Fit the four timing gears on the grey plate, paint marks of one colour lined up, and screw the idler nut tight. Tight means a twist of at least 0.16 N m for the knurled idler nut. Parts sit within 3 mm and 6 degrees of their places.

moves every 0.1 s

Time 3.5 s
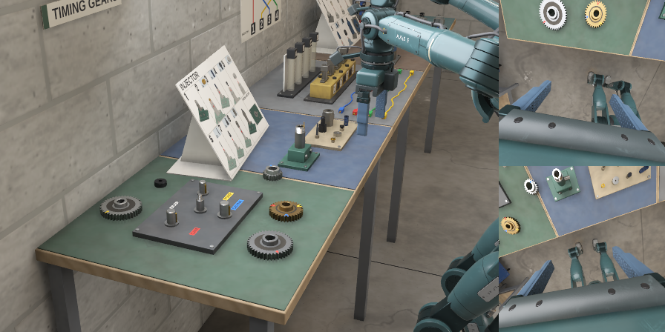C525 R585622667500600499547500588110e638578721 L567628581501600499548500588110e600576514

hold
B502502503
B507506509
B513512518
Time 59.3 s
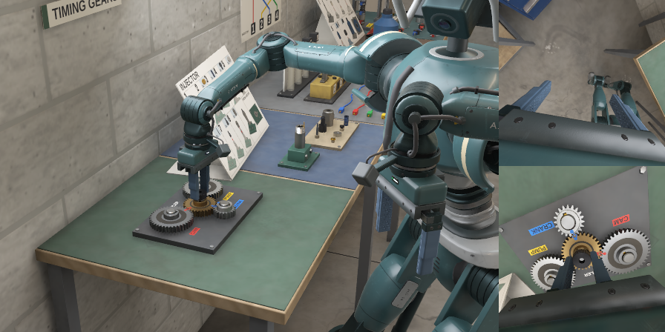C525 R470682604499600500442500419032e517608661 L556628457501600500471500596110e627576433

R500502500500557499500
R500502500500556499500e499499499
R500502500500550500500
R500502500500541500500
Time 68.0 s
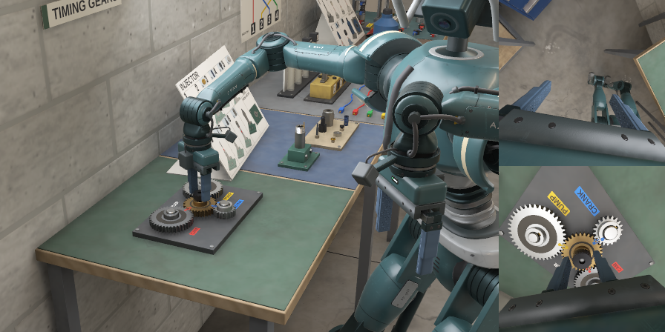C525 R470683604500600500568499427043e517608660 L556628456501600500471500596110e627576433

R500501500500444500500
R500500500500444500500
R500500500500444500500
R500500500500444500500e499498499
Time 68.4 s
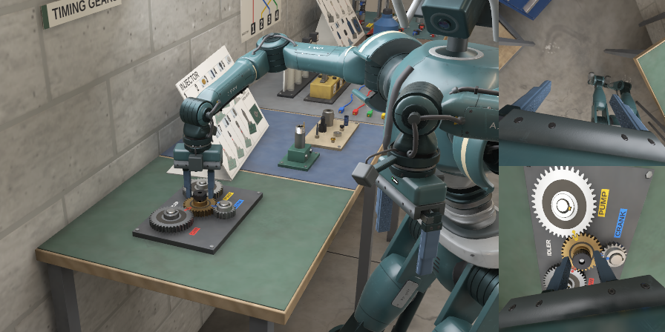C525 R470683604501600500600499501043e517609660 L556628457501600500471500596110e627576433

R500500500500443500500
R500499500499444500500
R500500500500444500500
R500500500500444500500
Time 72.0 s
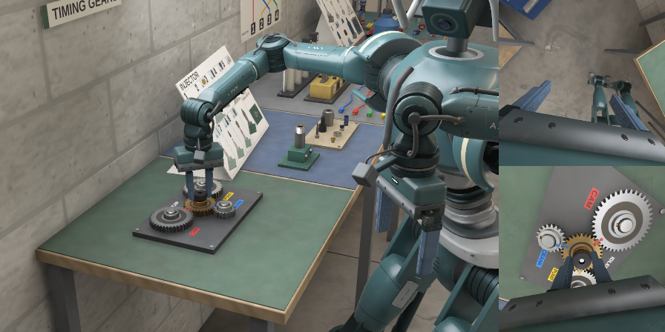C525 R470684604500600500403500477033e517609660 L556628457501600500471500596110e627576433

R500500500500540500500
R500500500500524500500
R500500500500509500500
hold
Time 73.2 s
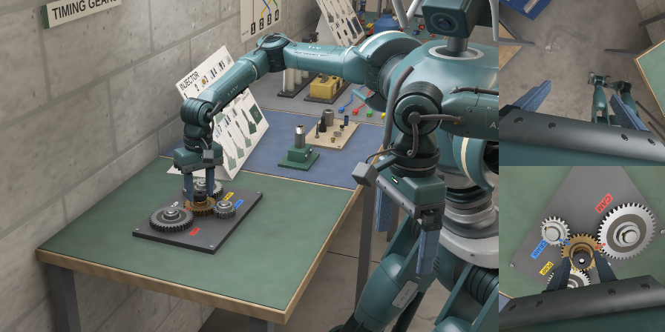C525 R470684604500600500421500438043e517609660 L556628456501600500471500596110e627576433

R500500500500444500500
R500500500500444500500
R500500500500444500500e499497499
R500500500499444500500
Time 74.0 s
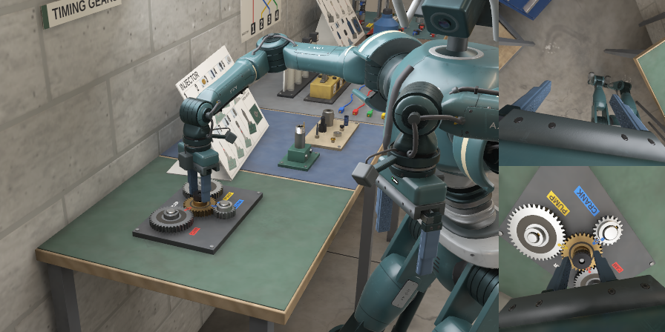C525 R470684604501600499560499420043e517609660 L556628457501600500471500596110e627576433

R500500500500443500500e499497499
R500500500500444500500
R500500500499444500500
R501500500499444500500
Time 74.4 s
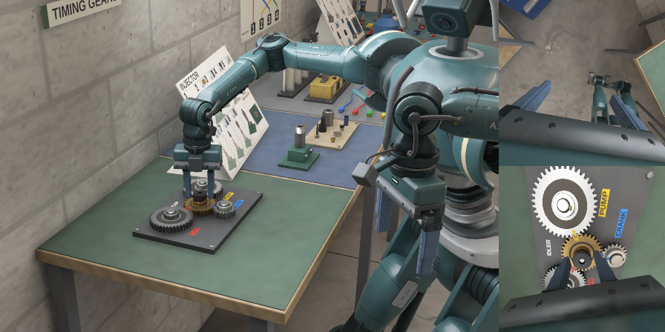C525 R470684604501600499600499501043e517609660 L556628456501600500471500596110e627576433

R500500500500444500500
R500500500500444500500
R500500500500444500500e498497498
R500500500500444500500
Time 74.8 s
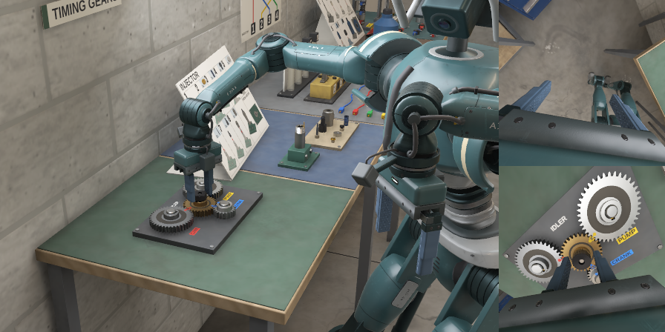C525 R470684604501600500566499575043e517608660 L556628457501600500471500596110e627576433

R500499500499444500500
R500500500499444500500
R500500500500445500500
R500500500500451500500
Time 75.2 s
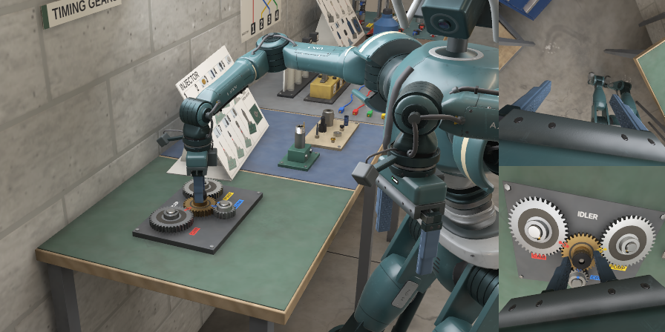C525 R470683604501600500491500600043e517609660 L556628457501600500471500596110e627576433

R500500500500460500460e499497499
R500500501500477500460
R500500500500495500460
R500500500500515500500
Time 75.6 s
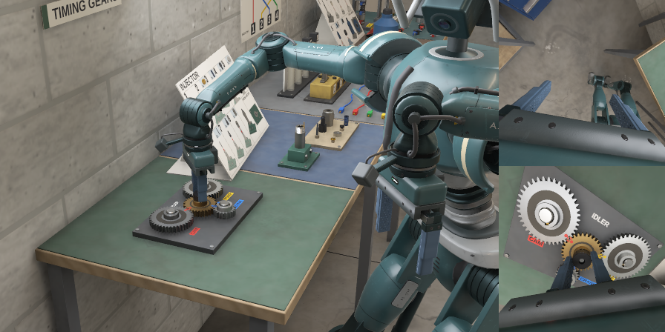C525 R470683604501600500467500595033e517608660 L556628456501600500471500596110e627576433

R500500500500531500500
R500500500500544500500
R500500500500553500500
R500500500501556500500
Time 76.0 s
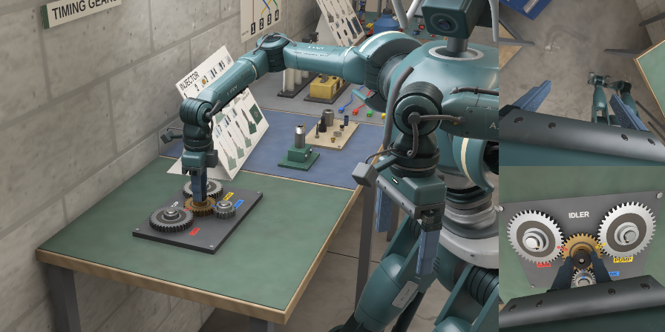C525 R470684604501600500534500594033e517609660 L556628457501600500471500596110e627576433

R500500500501556500500e499498499
R500500500500556500500
R500500500500556500500
R500500500501556499500
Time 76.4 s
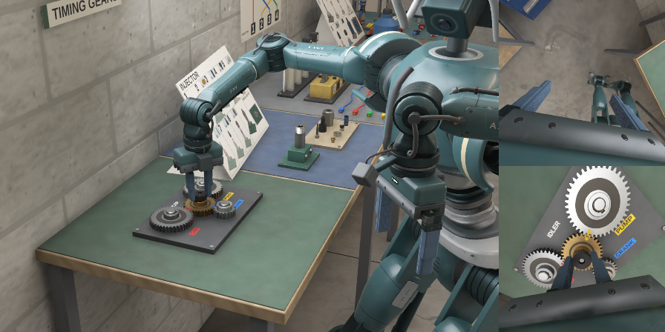C525 R470684604500600499588500548033e517609660 L556628456501600500471500596110e627576433

R500500500500556499500e499499499
R500500500500557500500
R500500500500556500500
R500500500500556499500
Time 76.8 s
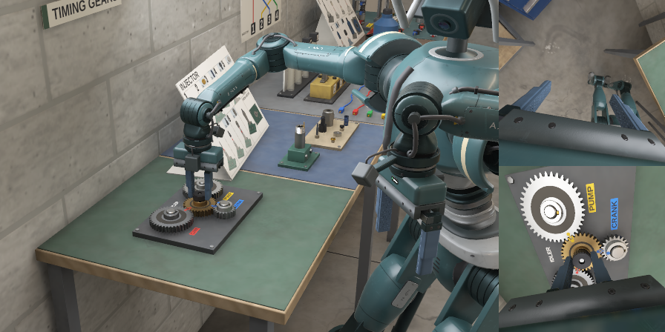C525 R470684604500600499591499459033e517609660 L556628457501600500471500596110e627576433

R500500500500556499500
R500500500500557499500e499498499
R500500500500557499500
R500500500500556499500
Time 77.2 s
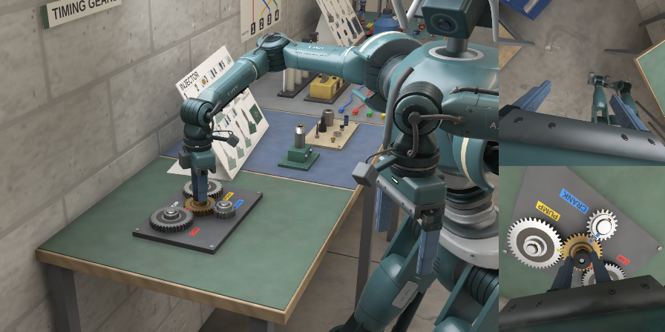C525 R470684604500600499530500405033e517609660 L556628456501600500471500596110e627576433

R500500500500556499500
R500500500500556500500
R500500500500556500500e499498499
R500500500500556500500
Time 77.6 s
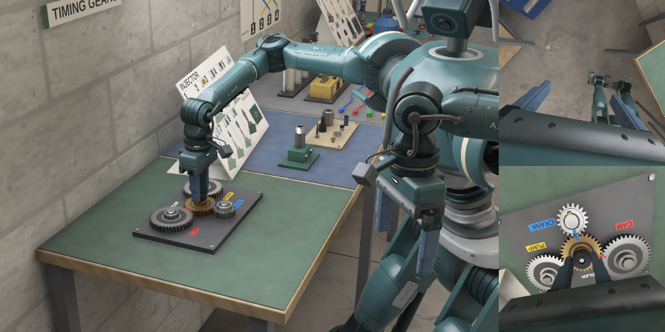C525 R470684604500600500450500413033e517609660 L556628456501600500471500596110e627576433

R500500500500557500500
R500500500500557500500
R500500500500555500500
R500500500500549500500e499499499
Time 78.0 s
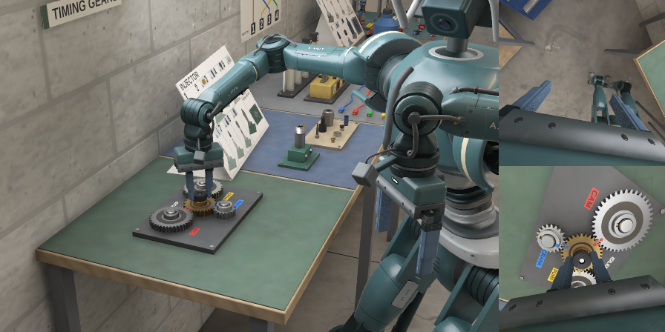C525 R470684604500600500403500477033e517609661 L556628457501600500471500596110e627576433

R500500500500540500500
R500500500500524500500
R500500500500509500500
hold
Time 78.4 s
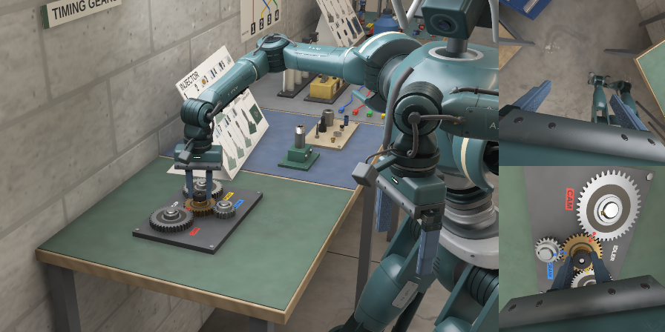C525 R470684604500600500400500506033e517609660 L556628457501600500471500596110e627576433

hold
R500500500500499500510
R500500500500496500500
R500500500500484500500
R500500500500469500500
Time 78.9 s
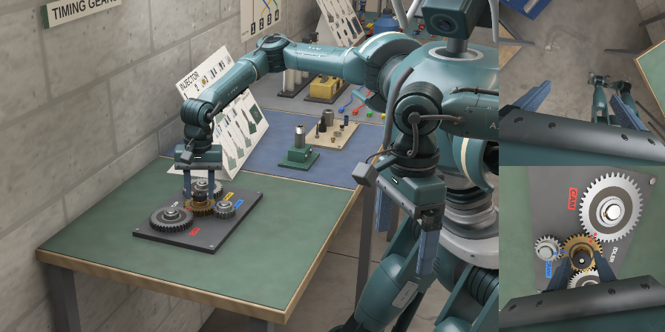C525 R470684604500600500400500496043e517609660 L556628456501600500471500596110e627576433

R500500500500457500500
R500500500500449500500
R500500500500445500500e499497499
R500500501500445500500
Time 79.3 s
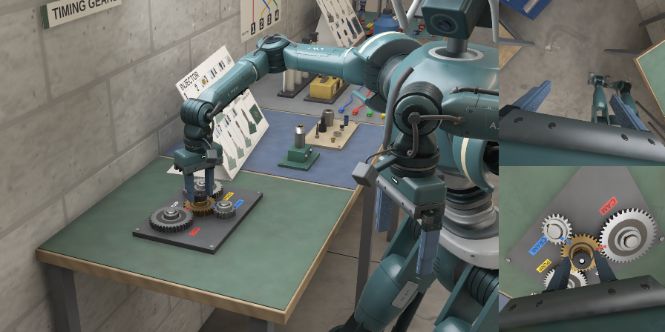C525 R470684604500600500421500439043e517609660 L556628456501600500471500596110e627576433

R500500500500445500500
R500501500500445500500
R500500500500445500500
R500500500499445500500e499497499
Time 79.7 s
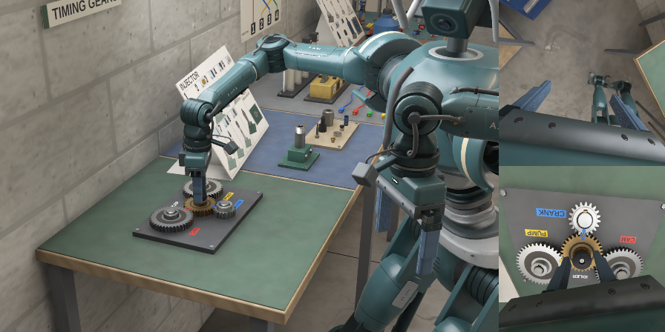C525 R470684604500600500500500400043e517609660 L556628457501600500471500596110e627576433

R500500500499445500500
R499500500500445500500
R500500500500445500500
R500500499500444500500
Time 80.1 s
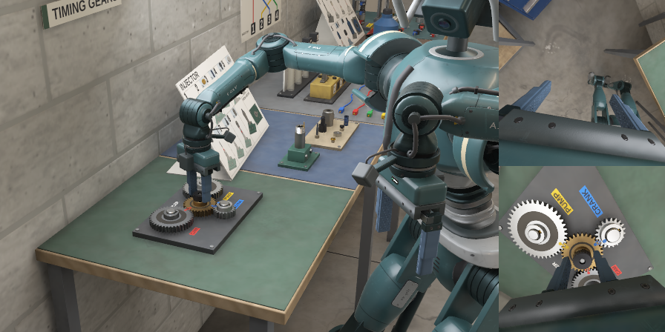C525 R470684604501600500573499432043e517609660 L556628456501600500471500596110e627576433

R501500500500445500500
R500500500499445500500
R500500500499445500500e499497499
R500500500500445500500
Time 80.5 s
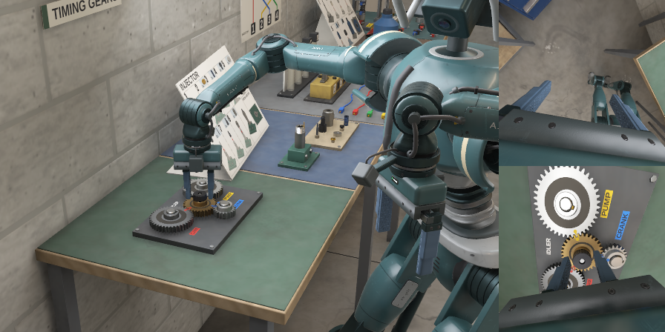C525 R470684604501600499600499506043e517609660 L556628457501600500471500596110e627576433

R500499500500444501500
R500500500500444500500
R500500500500445500500
R500500500500446500500
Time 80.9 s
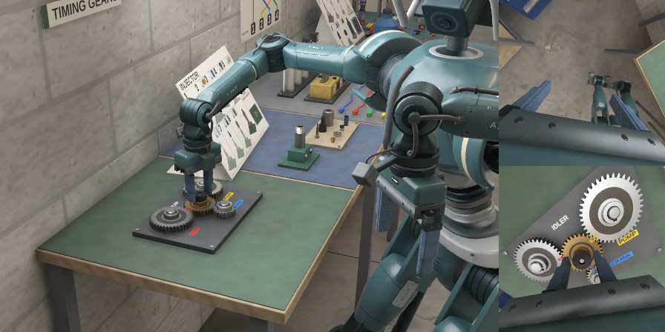C525 R470684604501600500563499577043e517609660 L556628457501600500471500596110e627576433

R500500500500451500500e500496501
R500500500500460500460
R500500500500477500460
R500500500500496500460
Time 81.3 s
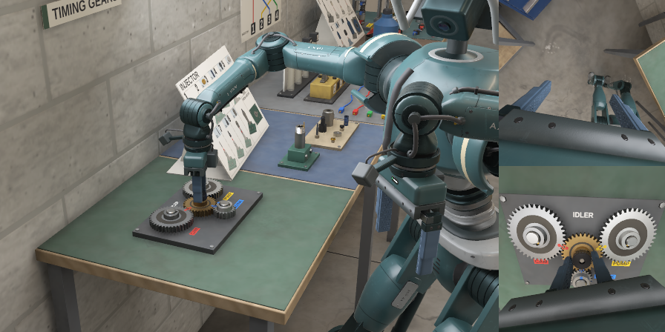C525 R470684604500600500512500599033e517608660 L556628457501600500471500596110e627577433

R500501500500516500500
R500501500500533500500
R500501500500547500500
R500501500500555500500
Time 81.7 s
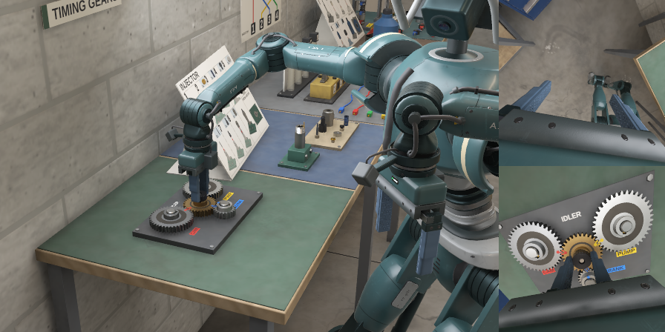C525 R470684604500600500543500590032e517608660 L556628456501600500471500596110e627576433

R500501500500558500500
R500501500500559500500e500498500
R500501500500559500500
R500501500500560500500
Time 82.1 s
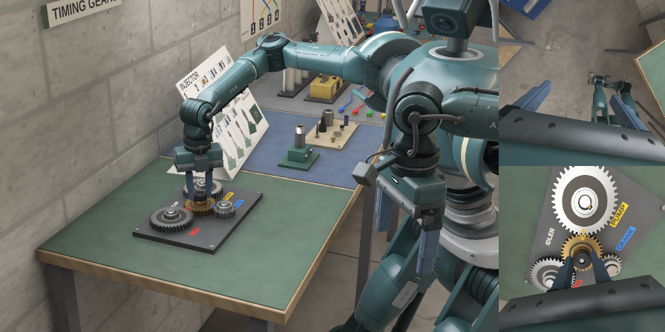C525 R470684604500600500599500516032e517608660 L556628456501600500471500596110e627576433

R500501500500560500500
R500501500500559500500
R500501500500559500500e499498499
R500501500500559500500
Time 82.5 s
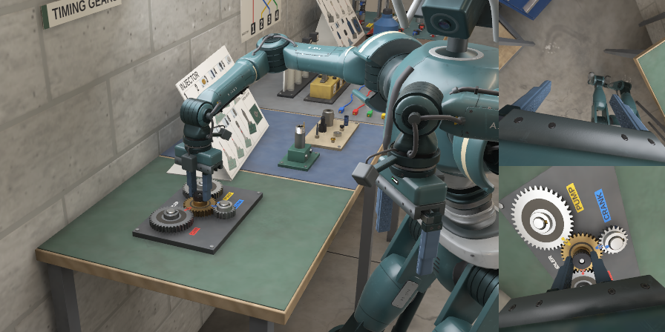C525 R470684604500600500575500434032e517609660 L556628457501600500471500596110e627576433

R500501500500560500500
R500501500500559500500
R500501500500559500500
R500501500500559500500e499499499
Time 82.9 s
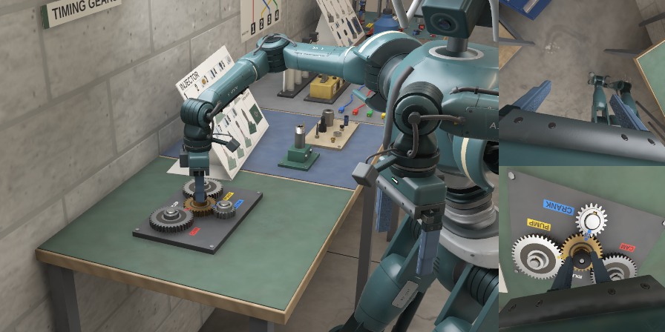C525 R470684604500600500498500400032e517609660 L556628457501600500471500596110e627576433

R500501500500559500500
R500501500500558500500
R500501500500552500500
R500501500500544500500
